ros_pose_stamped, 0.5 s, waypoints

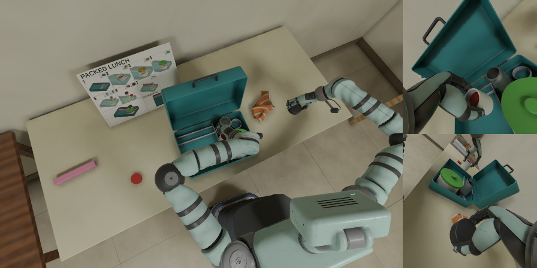R 533 -309 941, 0 0 -100, 43 91 0, 53, tips 14 9 105, 17 75 107, 4 74 106. L 506 67 956, -1 1 -100, -95 -30 0, 36, tips 13 -12 105, 17 -61 105, 4 -61 105. Base. Camera 286 297 1823, 29 -15 -95, -33 -94 5
right_pose: {position: {x: 0.5335, y: -0.3086, z: 0.9411}, orientation: {x: -0.218, y: -0.976, z: 0.000, w: 0.002}}
right_gripper: {position: 0.0527}
right_thumb: {thumb_x: 0.0144, thumb_y: 0.0089, thumb_z: 0.1048}
right_index: {index_x: 0.0167, index_y: 0.0746, index_z: 0.1071}
right_middle: {middle_x: 0.0038, middle_y: 0.0739, middle_z: 0.1056}
left_pose: {position: {x: 0.5063, y: 0.0668, z: 0.9555}, orientation: {x: -0.806, y: 0.591, z: 0.005, w: 0.001}}
left_gripper: {position: 0.0365}
left_thumb: {thumb_x: 0.0135, thumb_y: -0.0121, thumb_z: 0.1046}
left_index: {index_x: 0.0173, index_y: -0.0615, index_z: 0.1053}
left_middle: {middle_x: 0.0036, middle_y: -0.0610, middle_z: 0.1052}
base: {forward: 0.0000, left: 0.0000, turn_left: 0.000}

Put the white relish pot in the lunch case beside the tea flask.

right_pose: {position: {x: 0.5333, y: -0.3089, z: 0.9413}, orientation: {x: -0.218, y: -0.976, z: -0.001, w: 0.002}}
right_gripper: {position: 0.0375}
right_thumb: {thumb_x: 0.0134, thumb_y: 0.0409, thumb_z: 0.0968}
right_index: {index_x: 0.0153, index_y: 0.0597, index_z: 0.1070}
right_middle: {middle_x: 0.0050, middle_y: 0.0552, middle_z: 0.1023}
left_pose: {position: {x: 0.5521, y: -0.0342, z: 0.9467}, orientation: {x: -0.815, y: 0.579, z: 0.006, w: 0.004}}
left_gripper: {position: 0.0218}
left_thumb: {thumb_x: 0.0161, thumb_y: -0.0453, thumb_z: 0.0945}
left_index: {index_x: 0.0166, index_y: -0.0404, index_z: 0.0992}
left_middle: {middle_x: 0.0042, middle_y: -0.0480, middle_z: 0.1012}
base: {forward: 0.0000, left: -0.0003, turn_left: 0.000}
